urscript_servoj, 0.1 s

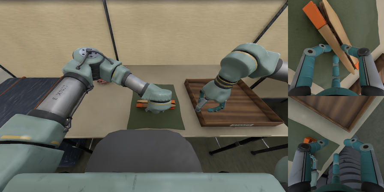R joints 100 64 -89 132 -119 116 30, 357 -286 142, 0 0 -100, -100 0 0, 47, tips 0 -32 147, 27 16 146, -27 16 146. L joints 94 0 -108 116 -151 102 88, 428 -65 40, 45 -1 -89, 89 -2 45, 28, tips 0 24 147, 19 -11 145, -17 -11 146. Torso joints 278. Base. Head 0 50. Camera 102 -3 529, 64 0 -77, 0 -100 0
servoj([1.7391, 1.1131, -1.5554, 2.3073, -2.0758, 2.0170, 0.5305]) # right
rq_move(170) # right
set_thumb([0.000, -0.032, 0.147]) # right
set_index([0.027, 0.016, 0.146]) # right
set_middle([-0.027, 0.016, 0.146]) # right
servoj([1.6417, 0.0057, -1.8845, 2.0263, -2.6298, 1.7797, 1.5308]) # left
rq_move(204) # left
set_thumb([0.000, 0.024, 0.147]) # left
set_index([0.019, -0.011, 0.145]) # left
set_middle([-0.017, -0.011, 0.146]) # left
set_torso([0.278])
set_base([0.000, 0.000, 0.0000])
set_head([-0.0015, 0.8715])

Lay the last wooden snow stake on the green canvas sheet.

servoj([1.7407, 1.1125, -1.5547, 2.3065, -2.0747, 2.0185, 0.5297]) # right
rq_move(169) # right
servoj([1.6438, 0.0048, -1.8875, 2.0260, -2.6268, 1.7753, 1.5343]) # left
rq_move(199) # left
set_thumb([0.000, 0.026, 0.147]) # left
set_index([0.021, -0.012, 0.146]) # left
set_middle([-0.019, -0.012, 0.146]) # left
set_base([0.000, 0.000, -0.0002])
